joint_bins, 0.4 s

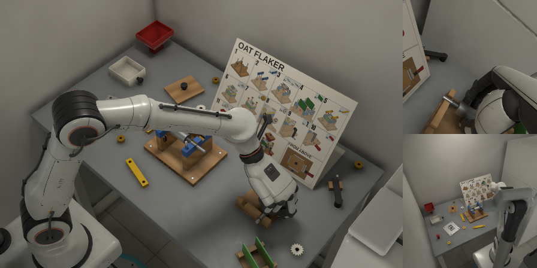R joints 28 19 102 -60 58 75, 543 -381 886, 0 0 -100, -2 -100 0, 26, tips 21 42 176, 34 89 178, 9 89 177, -14 60 80, -31 59 73. Torso joints 418. Base. Camera -110 -724 2101, 45 43 -78, 67 -74 -2

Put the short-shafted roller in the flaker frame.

128 123 122 133 137 112 20 128 128 128 128 128 128 128 128 128 128 128 128 128 128 128 128 128 128 128
